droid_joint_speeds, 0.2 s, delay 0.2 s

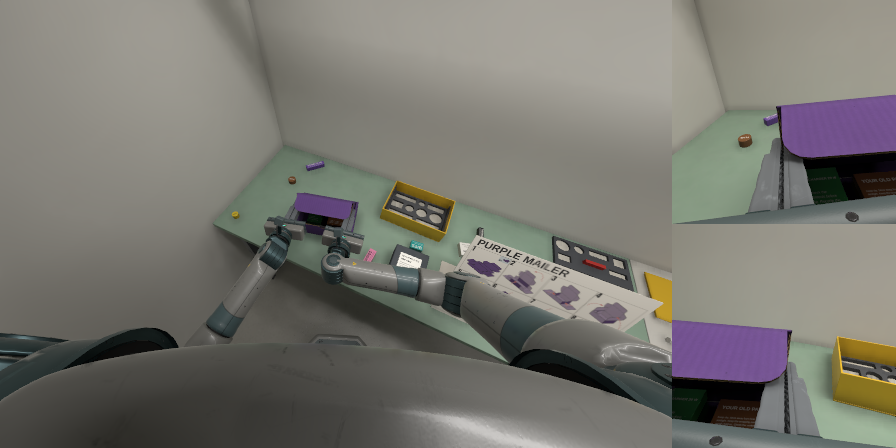R joints 31 13 -84 96 -43 -92 97, 605 -29 133, 95 -20 -26, -22 -97 -5, 2. L joints -2 17 -24 105 -27 -28 45, 640 172 133, 96 -14 -25, -13 -99 3, 2. Torso joints 896. Base. Head 3 57. Camera 124 5 808, 54 3 -84, 5 -100 0

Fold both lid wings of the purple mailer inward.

[0.00, 0.00, 0.01, 0.00, 0.00, 0.01, 0.00, 1.00, 0.00, 0.00, 0.00, 0.00, -0.01, 0.00, 0.02, 0.89, -0.001, 0.000, 0.000, 0.00, 0.00, 0.00]
